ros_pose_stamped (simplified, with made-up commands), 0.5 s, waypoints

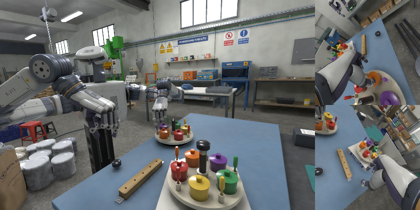R 580 -220 238, 0 0 -100, 64 77 0, 21, tips 15 21 124, 15 73 126, 7 43 74, -10 40 66, -21 39 60. L 414 143 129, 3 0 -100, -48 88 -1, 41, tips 15 -9 124, 15 -85 125, 6 -44 74, -10 -41 66, -21 -39 60. Base. Camera 1000 -384 416, -72 65 -23, 68 73 -5
right_pose: {position: {x: 0.5797, y: -0.2197, z: 0.2376}, orientation: {x: 0.342, y: 0.940, z: 0.002, w: 0.001}}
right_gripper: {position: 0.0214}
right_thumb: {thumb_x: 0.0152, thumb_y: 0.0214, thumb_z: 0.1243}
right_index: {index_x: 0.0149, index_y: 0.0725, index_z: 0.1258}
right_middle: {middle_x: 0.0066, middle_y: 0.0432, middle_z: 0.0739}
right_ring: {ring_x: -0.0098, ring_y: 0.0399, ring_z: 0.0659}
right_little: {little_x: -0.0209, little_y: 0.0394, little_z: 0.0595}
left_pose: {position: {x: 0.4137, y: 0.1435, z: 0.1289}, orientation: {x: -0.248, y: 0.969, z: -0.002, w: 0.015}}
left_gripper: {position: 0.0408}
left_thumb: {thumb_x: 0.0151, thumb_y: -0.0085, thumb_z: 0.1244}
left_index: {index_x: 0.0151, index_y: -0.0849, index_z: 0.1254}
left_middle: {middle_x: 0.0059, middle_y: -0.0438, middle_z: 0.0741}
left_ring: {ring_x: -0.0096, ring_y: -0.0405, ring_z: 0.0664}
left_little: {little_x: -0.0211, little_y: -0.0391, little_z: 0.0596}
base: {forward: 0.0000, left: 0.0000, turn_left: 0.000}

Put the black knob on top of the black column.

right_pose: {position: {x: 0.5795, y: -0.2193, z: 0.2378}, orientation: {x: 0.342, y: 0.940, z: 0.002, w: 0.001}}
right_gripper: {position: 0.0216}
right_thumb: {thumb_x: 0.0151, thumb_y: 0.0212, thumb_z: 0.1242}
right_index: {index_x: 0.0148, index_y: 0.0722, index_z: 0.1258}
right_middle: {middle_x: 0.0066, middle_y: 0.0435, middle_z: 0.0737}
right_ring: {ring_x: -0.0098, ring_y: 0.0398, ring_z: 0.0658}
right_little: {little_x: -0.0210, little_y: 0.0394, little_z: 0.0592}
left_pose: {position: {x: 0.4225, y: 0.0168, z: 0.1244}, orientation: {x: -0.512, y: 0.859, z: 0.000, w: 0.010}}
left_gripper: {position: 0.0413}
left_thumb: {thumb_x: 0.0151, thumb_y: -0.0083, thumb_z: 0.1242}
left_index: {index_x: 0.0150, index_y: -0.0849, index_z: 0.1250}
left_middle: {middle_x: 0.0057, middle_y: -0.0439, middle_z: 0.0739}
left_ring: {ring_x: -0.0097, ring_y: -0.0405, ring_z: 0.0659}
left_little: {little_x: -0.0209, little_y: -0.0394, little_z: 0.0594}
base: {forward: 0.0000, left: 0.0002, turn_left: 0.000}
